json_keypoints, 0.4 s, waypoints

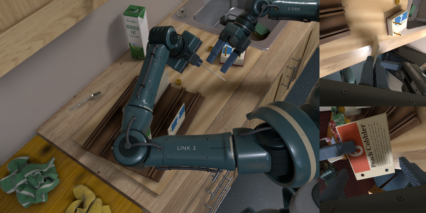R 419 130 210, -21 76 -62, 16 -60 -79, 101. L 453 185 220, 16 -60 -79, 20 -76 62, 2. Base. Camera -187 559 878, 61 -22 -76, -43 -90 -8
{"right": {"points": [444.3, 38.8, 283.8, 409.8, 166.0, 257.3, 429.1, 93.7, 162.1]}, "left": {"points": [433.5, 256.2, 313.9, 455.3, 176.2, 226.5, 450.8, 193.2, 212.6]}, "base": [0.0, 0.0, 0.000]}

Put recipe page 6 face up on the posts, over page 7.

{"right": {"points": [439.3, 53.2, 273.4, 405.3, 180.5, 247.1, 425.4, 108.6, 151.8]}, "left": {"points": [433.2, 256.4, 313.9, 454.6, 177.0, 225.8, 450.7, 192.3, 213.5]}, "base": [0.0, -0.2, 0.000]}
